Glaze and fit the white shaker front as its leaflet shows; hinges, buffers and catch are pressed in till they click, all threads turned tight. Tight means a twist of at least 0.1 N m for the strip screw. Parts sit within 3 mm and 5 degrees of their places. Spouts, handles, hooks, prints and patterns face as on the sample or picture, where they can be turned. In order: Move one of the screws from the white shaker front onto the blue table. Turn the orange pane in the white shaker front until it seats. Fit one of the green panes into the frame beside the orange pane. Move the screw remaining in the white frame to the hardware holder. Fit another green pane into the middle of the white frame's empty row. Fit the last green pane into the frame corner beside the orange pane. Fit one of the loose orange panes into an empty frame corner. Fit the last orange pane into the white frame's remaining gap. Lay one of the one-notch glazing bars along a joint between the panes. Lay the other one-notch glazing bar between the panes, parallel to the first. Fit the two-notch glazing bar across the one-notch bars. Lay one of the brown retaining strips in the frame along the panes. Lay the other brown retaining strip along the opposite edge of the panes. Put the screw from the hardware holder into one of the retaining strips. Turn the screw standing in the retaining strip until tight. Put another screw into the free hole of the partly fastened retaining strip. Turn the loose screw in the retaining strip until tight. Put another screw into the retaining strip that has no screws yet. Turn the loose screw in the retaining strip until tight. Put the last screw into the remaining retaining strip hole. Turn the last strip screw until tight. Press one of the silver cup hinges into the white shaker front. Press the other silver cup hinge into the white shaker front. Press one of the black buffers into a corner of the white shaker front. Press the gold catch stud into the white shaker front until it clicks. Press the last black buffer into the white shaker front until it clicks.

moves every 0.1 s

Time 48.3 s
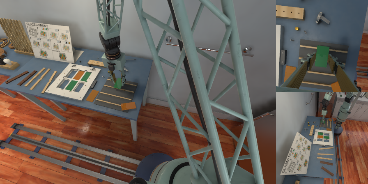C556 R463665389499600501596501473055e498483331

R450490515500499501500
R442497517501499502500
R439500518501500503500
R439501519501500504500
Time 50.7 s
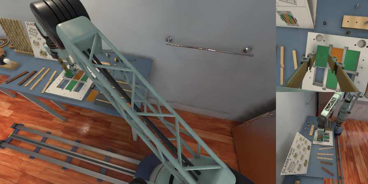C556 R360668419488599503596512476055e448541340

R499508500
R500506500
hold
hold
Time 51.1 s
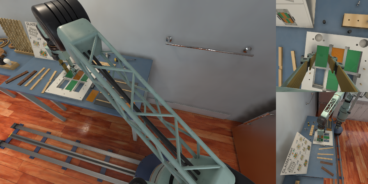C556 R360671419488599503596512475055e448543340

hold
R500500500500500500514
hold
hold
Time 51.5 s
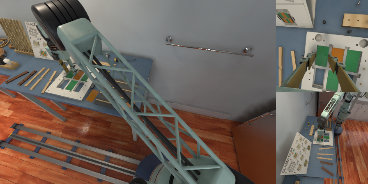C556 R360671419488599503596512475067e448542340

hold
R500495500
R500485500
R507476495500502499500
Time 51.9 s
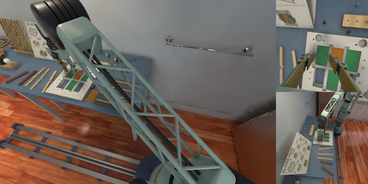C556 R361670419488599503596512475070e448541339

R520473487499505499500
R533478478499508498500
R545488472498512497500
R551498467496514496500
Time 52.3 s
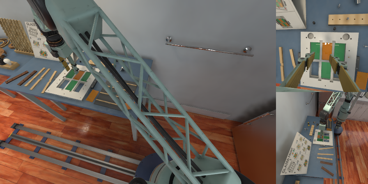C556 R373660411490599504593511464069e456521334

R554500466496514496500
R553499466496513496500
R552499466495513495500
R552501466494514495500
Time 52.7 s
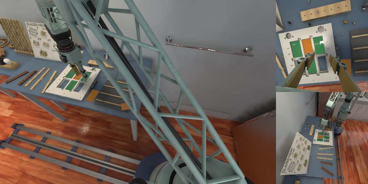C556 R396660396493600502583507445070e466502327

R553501465494514495500
R553500466495514495500
R553500466494514496500
R552501466494513496500
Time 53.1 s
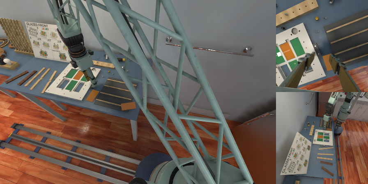C556 R419660381496600497570501428069e476489323

R552500467494513496500
R552500466494514496500
R553500466494514497500
R552501466494513497500
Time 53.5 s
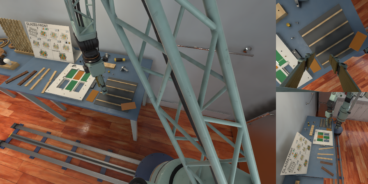C556 R439660368497600493556496417069e487480319

R552501466494513497500
R552501466494513497500
R553500466494514498500
R550500468494513498500
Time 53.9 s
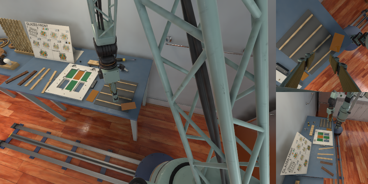C556 R465660352496599487536489407069e499472317

R547500470494512498500
R536503477495509498500
R521509486497505499500
R508511494498502498500
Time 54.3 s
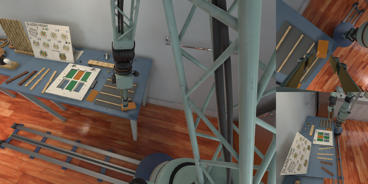C556 R479661342493598483523485404070e507469318

R503507498498501498500
hold
hold
hold
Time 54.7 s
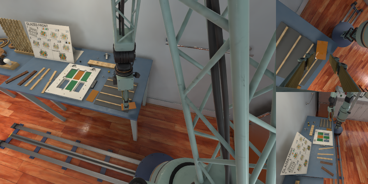C556 R481663341494598482521483404069e507470319

R500508500
R500515500500500501500
R500517500
R501514500
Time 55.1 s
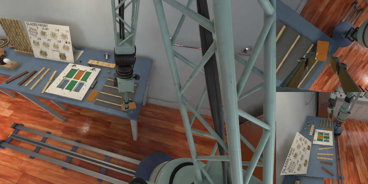C556 R481668341494598481521483404069e505474323

R500511500500500501500
R500508501
R500504500500500500500
R500501500
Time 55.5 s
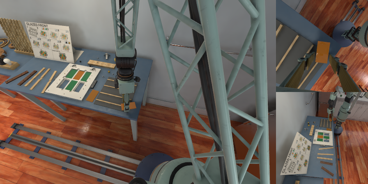C556 R481672341493598481522483404070e504476326

hold
hold
R500500500500500500480
hold
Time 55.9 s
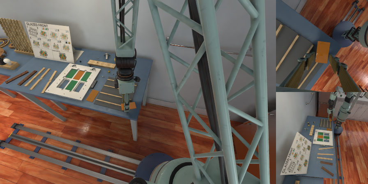C556 R481672341493598481522483404067e504476326

hold
hold
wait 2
R500499500500500500493
R500491500500500500504
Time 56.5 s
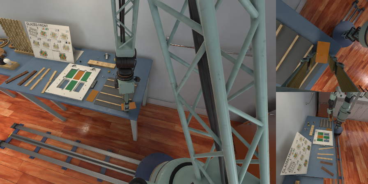C556 R481672341493598481522483404055e504476326

R498481501500499500500
R485477505500495500500
R470480511500490499500
R456489517501486498500
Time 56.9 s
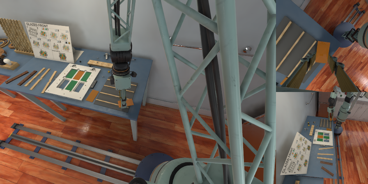C556 R475663344495598481529483406055e503472319

R447497521501483498500
R443501522502481500500
R442501522502481501500
R443500521503482502500
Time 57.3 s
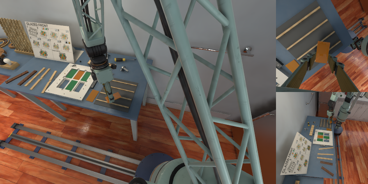C556 R451662353504598482553483417055e487479319

R443501522503482501500
R444500522503482501500
R443501522503482502500
R443501521503481502500
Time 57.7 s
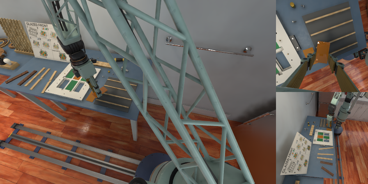C556 R430662361509598485571483432055e473489319

R443501522503481502500
R443501522504482502500
R444501522504482502500
R446501521503482503500
